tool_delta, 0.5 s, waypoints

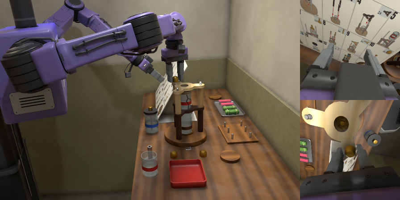R 82 301 1016, 0 100 0, -92 0 -39, 36. L 18 354 1236, 69 71 17, 24 0 -97, 80. Camera 541, -2 36 93, 100 7 0

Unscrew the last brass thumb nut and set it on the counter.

R500500499500500559476 L500500500
